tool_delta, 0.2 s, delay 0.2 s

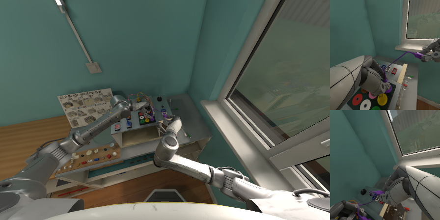R 11 520 394, -43 50 75, 86 -1 50, 1, tips 16 38 135, 18 61 135, 7 48 69, -11 46 61. L -92 588 459, 43 88 -20, -50 5 -86, 0, tips 17 -42 134, 18 -63 135, 7 -48 68, -11 -47 60. Base. Head 0 49. Camera 1636, 0 75 66, 100 0 0

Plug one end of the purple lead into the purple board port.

R500499499500500500499t499509497i500492498m500500499r500500499 L497501508500500500500t503471487i504529486m500500500r500501500 B500500500 E499500
